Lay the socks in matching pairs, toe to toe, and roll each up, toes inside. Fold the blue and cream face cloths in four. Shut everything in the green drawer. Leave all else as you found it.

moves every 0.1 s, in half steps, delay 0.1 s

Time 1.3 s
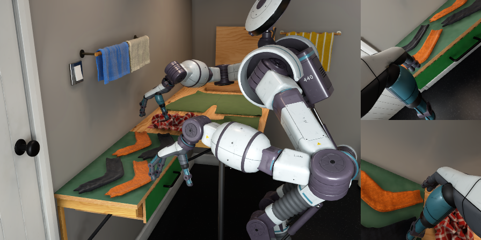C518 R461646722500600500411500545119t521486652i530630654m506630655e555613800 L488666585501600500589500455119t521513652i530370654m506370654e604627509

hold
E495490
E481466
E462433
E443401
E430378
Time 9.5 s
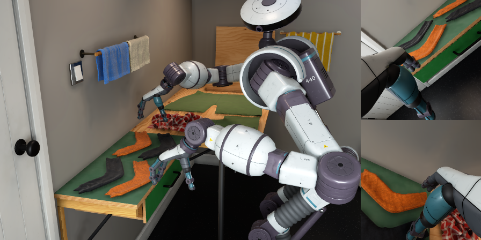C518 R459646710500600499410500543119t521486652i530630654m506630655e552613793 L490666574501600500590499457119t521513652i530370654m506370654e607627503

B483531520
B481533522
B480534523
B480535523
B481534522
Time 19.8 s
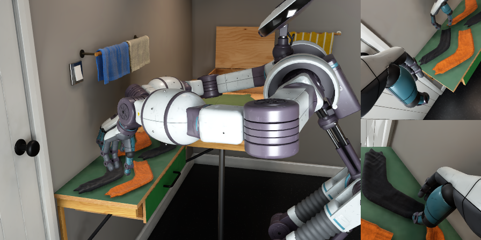C518 R422660647500600500402500479045t522525653i530591655m506591654e531613732 L448637546500600500573500432045t521475653i530410655m506409654e546570448

L501498498
hold
hold
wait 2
L499502498
L499502496
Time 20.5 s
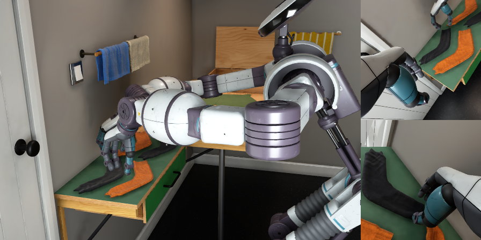C518 R422660648500600500402500479045t522525653i530591655m506591654e531613732 L448637546500600500573500432045t521475653i530410655m506409654e546571448

L498500492500498500500
L497500488500496500500
L496502487
L496502485500496500500
L493502483502496501500
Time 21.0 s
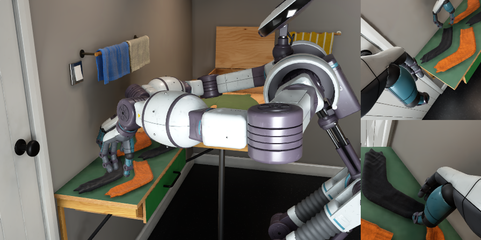C518 R422660648500600500402500479045t522525653i530591655m506591654e531613732 L447637543500600500575500434045t521475653i530410655m506409654e548572447

L493504483502496501500
L495506481500494500500
L494506479500494500500
L492506479502494499500
L492508477502494499500
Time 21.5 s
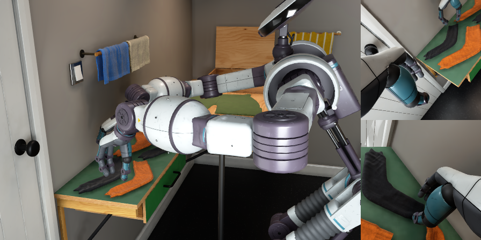C518 R422660648500600500402500479045t522525653i530591655m506591654e531613732 L445639537500600502578501438045t521475653i530410655m506409654e551577446

L492508477500494500500
L492510477502494499500
Re502500499 L492512477502494499500e512524497
L492514479502494499500e512530497
L490516478502492499500e506536500
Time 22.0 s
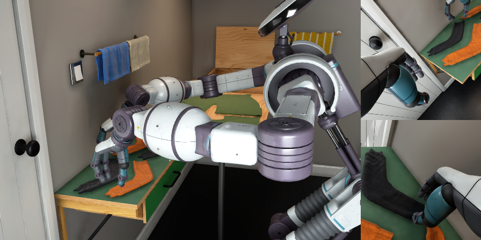C518 R422660648500600500402500479045t522525653i530591655m506591654e531613732 L443641532500600503581502442045t521475653i530410655m506409654e554582445

L488522480504492499500e506542500
L487518485504494499500e504536501
L489518491502494499500e502532501
L488518495502494499500e497536505
L489522497504496499500e497534505
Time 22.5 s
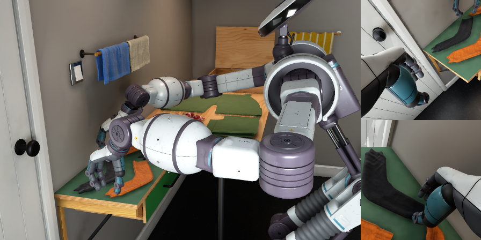C518 R422660647500600500402500479045t522525653i530591655m506591654e531613732 L440646529501600506585503447045t521475653i530410655m506409654e554590445

L487520499504496499500e492534508
L487522506504496499500e492538508
L484520511504498499500e485538513
L483522515503500497500e483536513
L483520519504500499500e483532513
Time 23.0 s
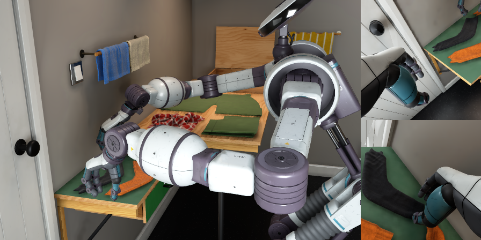C518 R422660648500600500402500479045t522525653i530591655m506591654e531613732 L436652530502599510586503449045t521475653i530410655m506409654e552600447

L484520523504500499500e480534516
L482518526e478530517
L480516533502500499500e470528521
L479516537502502499500e470528521
L480514539502504499500e467526524
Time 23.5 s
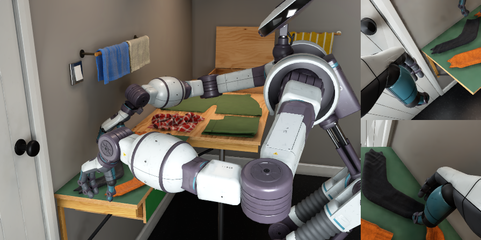C518 R422660648500600500402500479045t522525653i530591655m506591654e531613732 L431657539504599512586503449045t521475653i530410655m506409654e544611453

L480510541502504499500e467522524
L479508543502504499500e465518524
L479508545500504500500e463516525
L479504545498504501500e460512528
L480500547498506501500e462510527
